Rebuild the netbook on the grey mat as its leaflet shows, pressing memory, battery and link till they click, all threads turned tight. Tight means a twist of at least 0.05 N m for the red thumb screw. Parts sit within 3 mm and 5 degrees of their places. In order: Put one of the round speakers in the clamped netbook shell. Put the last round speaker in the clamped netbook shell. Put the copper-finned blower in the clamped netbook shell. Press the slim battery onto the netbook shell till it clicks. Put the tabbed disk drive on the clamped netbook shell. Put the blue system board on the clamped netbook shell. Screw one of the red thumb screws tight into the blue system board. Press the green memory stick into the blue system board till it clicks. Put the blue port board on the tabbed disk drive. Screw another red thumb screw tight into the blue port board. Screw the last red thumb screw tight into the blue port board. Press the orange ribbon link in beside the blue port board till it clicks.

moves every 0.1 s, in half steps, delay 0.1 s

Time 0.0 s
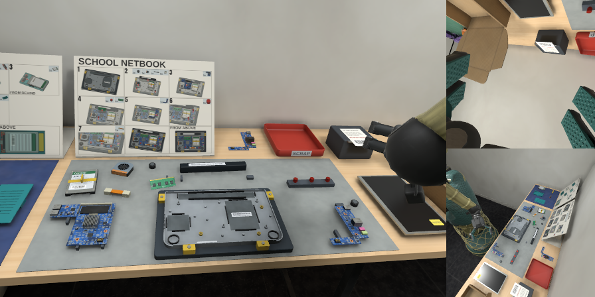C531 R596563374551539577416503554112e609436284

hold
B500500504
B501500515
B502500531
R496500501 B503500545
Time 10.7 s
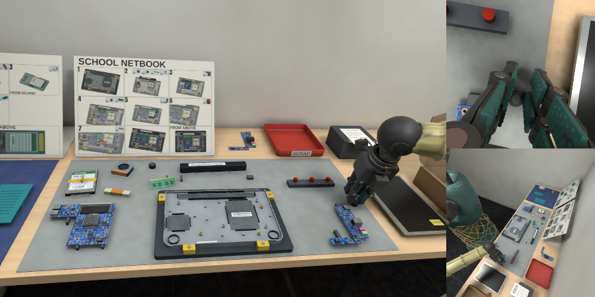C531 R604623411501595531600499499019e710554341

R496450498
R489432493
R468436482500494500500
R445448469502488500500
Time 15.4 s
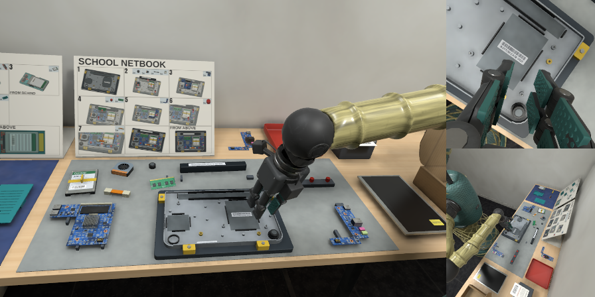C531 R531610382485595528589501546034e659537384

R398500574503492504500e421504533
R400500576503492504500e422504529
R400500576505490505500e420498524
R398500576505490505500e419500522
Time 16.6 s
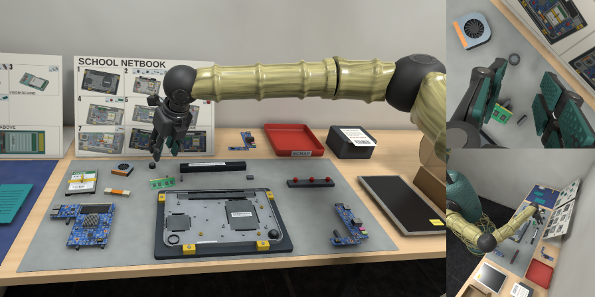C531 R468610432477593530578500562043e602540398

R451518538495496493500e434518496
R475522521497498494500e460518497
R491518507
R498512502500500500500
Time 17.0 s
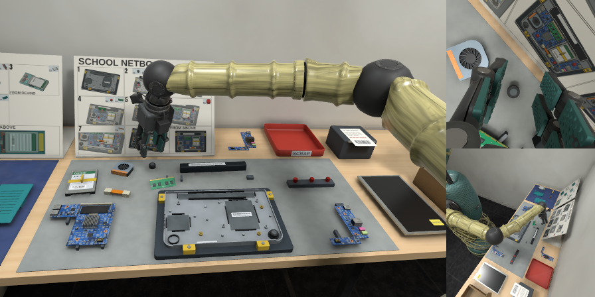C531 R459614440481595524577499564043e586544398

hold
hold
hold
hold
R500514498
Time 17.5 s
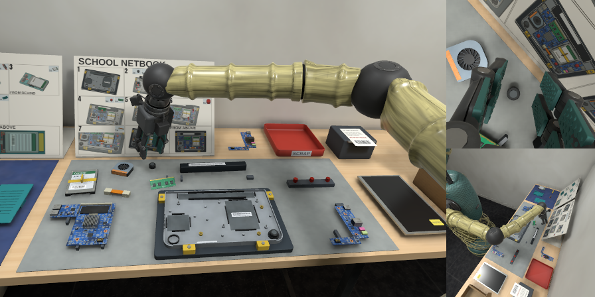C531 R459615440481595524577499564043e586545398

R500528498500500500487
R500534498
R498530498
R498522498e496518501
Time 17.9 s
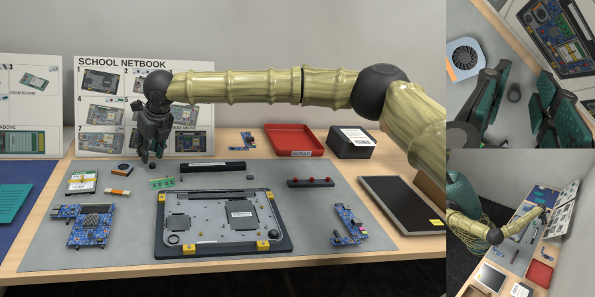C531 R459620439481595524577499564030e586547398

R500514498
hold
hold
R498498500500500500482
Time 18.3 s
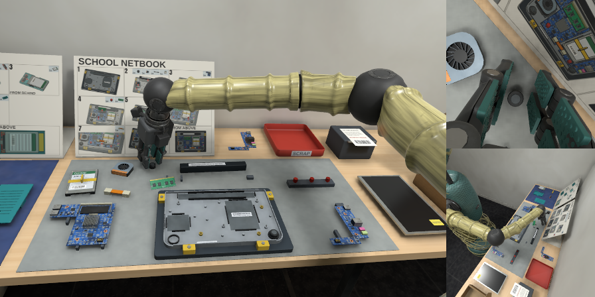C531 R459624439481595524577499564030e585549398

hold
R500500500
hold
hold
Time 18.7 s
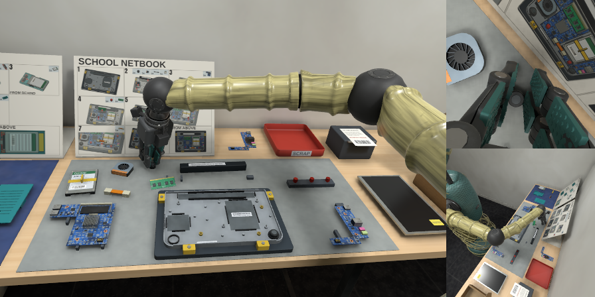C531 R459624439481595524577499564019e585549398

hold
R500488500500500500490
R500472498
R500450496
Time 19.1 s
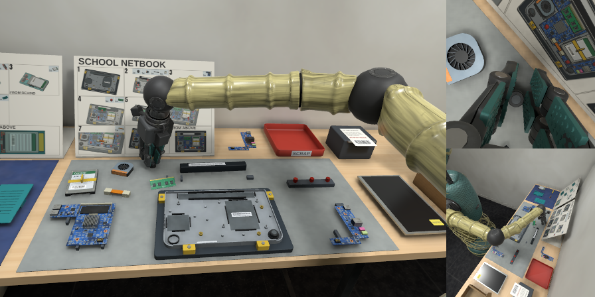C531 R459622439481595524577499564019e585549398

R503436488502500500500e508470499
R512438467503502504500e530466500
R521452440505506509500e542468501
R533472413505510511500e556474501
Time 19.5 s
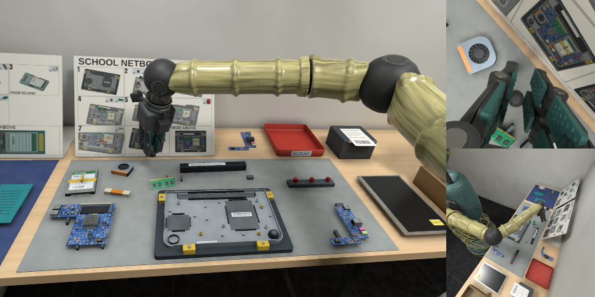C531 R460610434479594527577500563019e589542398

R539488392501510510500e560484501
R544500385497510508500e554492501
R545502383493510505500e544492499
R545504383490510503500e534490498
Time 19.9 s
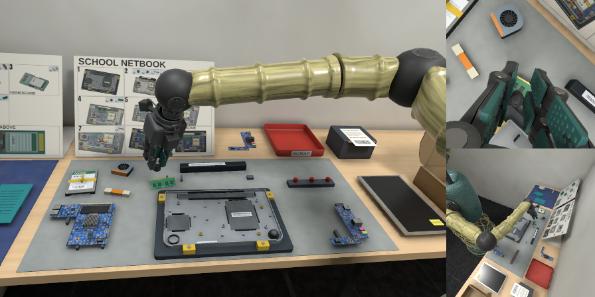C531 R468607411474592530582505557019e601538398

R543502380488512503500e528494499
R545504381490512499500e514492498
R544508385493512495500e502490498
R539516396495512489500e482488498
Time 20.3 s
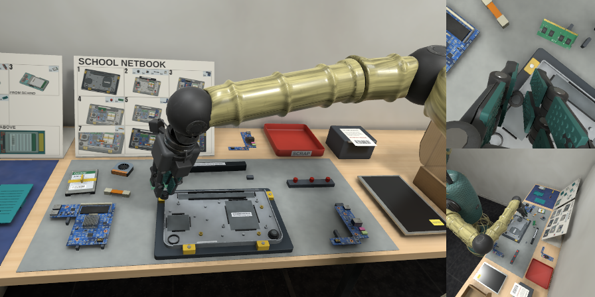C531 R478608385475593527586509549019e608536397

R531524413498510486500e462488497
R521534442500508484500e458494499
R512538469501506488500e462504499
R505530489501502492500e478508501
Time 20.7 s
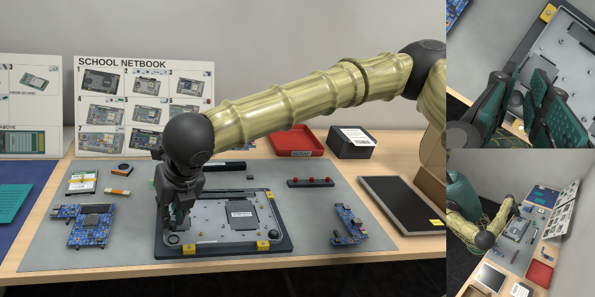C531 R483613369485595528590502543019e602533397

R500518496e488506501
R500508498e494504499
hold
hold
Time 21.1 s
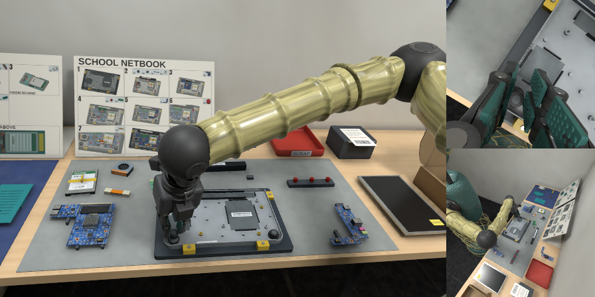C531 R484617368487595528590499543019e599535397

hold
R498504500
R498508500
R500510500
R500510500
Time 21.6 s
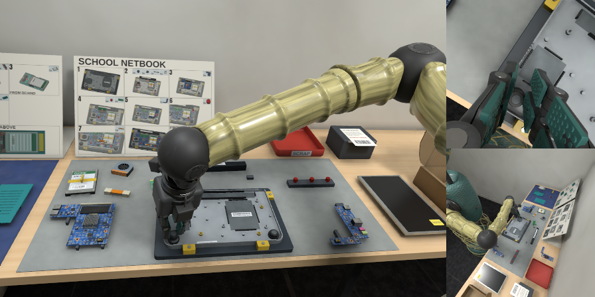C531 R483618368487595528590499543019e599535397

R500510498
R500508498
hold
R500502500
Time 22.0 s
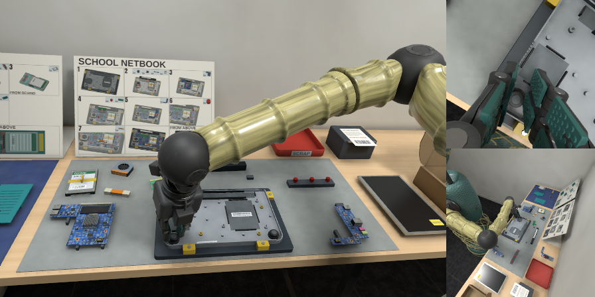C531 R484620368487595528590499543019e599536397

hold
hold
R498500500500502500510
R498500500500502500506
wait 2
